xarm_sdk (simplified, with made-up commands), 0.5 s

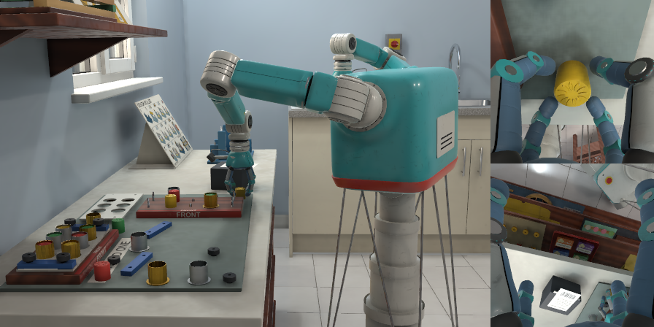R 281 -265 257, 0 0 -100, 0 100 0, 126, tips 0 -73 123, 72 0 123, 0 72 123, -72 0 123. L 450 120 34, 0 -1 -100, 96 -27 0, 46, tips 0 30 123, 29 0 123, 0 -30 123, -29 0 123. Base. Camera -459 1517 457, 53 -83 -20, -85 -53 -2
right.set_servo_cartesian([280.7, -265.4, 257.0, 180.0, -0.1, 180.0])
right.set_gripper_position(850)
right.move_thumb(0.0, -72.5, 123.2)
right.move_index(72.4, 0.0, 123.3)
right.move_middle(0.0, 72.4, 123.3)
right.move_ring(-72.4, 0.0, 123.3)
left.set_servo_cartesian([449.6, 120.0, 33.8, -180.0, 0.4, 74.5])
left.set_gripper_position(311)
left.move_thumb(0.0, 29.7, 122.8)
left.move_index(29.0, 0.0, 123.0)
left.move_middle(0.0, -29.8, 123.1)
left.move_ring(-29.4, 0.0, 123.1)
base.move(0.0, 0.0, 0.0)

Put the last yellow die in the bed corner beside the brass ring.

right.set_servo_cartesian([280.8, -265.3, 257.0, 180.0, 0.0, 180.0])
left.set_servo_cartesian([450.0, 120.5, 32.0, -180.1, 0.4, 74.5])
left.set_gripper_position(245)
left.move_thumb(0.0, 21.7, 122.8)
left.move_index(24.0, 0.0, 123.0)
left.move_middle(0.0, -21.8, 123.1)
left.move_ring(-24.4, 0.0, 123.1)
